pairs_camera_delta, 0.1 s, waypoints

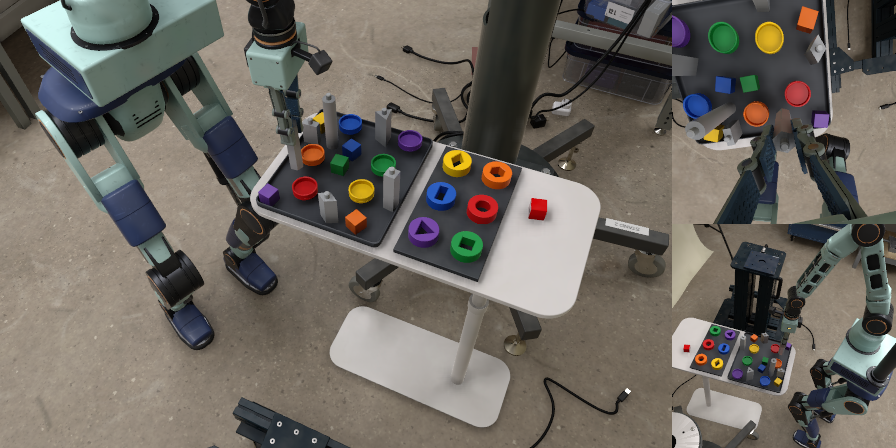R -78 -166 997, 6 61 79, -33 76 -57, 22. Base. Camera 1519, -6 -61 -79

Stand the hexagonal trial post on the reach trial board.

position x=+45 y=-12 z=-15 rotation rx=+0.5 ry=+0.5 rz=+0.8 grip=-22 | base forward=+0 left=+0 turn_left=+0.0
